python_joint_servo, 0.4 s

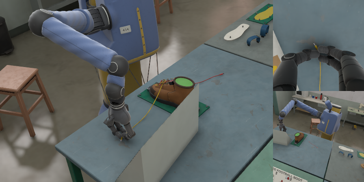R joints 127 40 -137 84 -73 32 -70, 845 -446 810, -3 3 -100, -96 -28 2, 0, tips 0 -8 158, 15 7 160, -15 10 159. Torso joints 407. Base. Camera 1942 -880 1911, -73 35 -59, 49 87 -9
arm.servo_j([2.217, 0.706, -2.389, 1.469, -1.266, 0.551, -1.219])
arm.gripper.move(0.000)
arm.move_thumb(0.000, -0.008, 0.158)
arm.move_index(0.015, 0.007, 0.160)
arm.move_middle(-0.015, 0.010, 0.159)
torso.move(0.407)
base.move(0.000, 0.000, 0.000)

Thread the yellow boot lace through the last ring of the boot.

arm.servo_j([2.243, 0.697, -2.386, 1.453, -1.300, 0.575, -1.240])
arm.move_thumb(0.000, -0.005, 0.156)
arm.move_index(0.015, 0.004, 0.159)
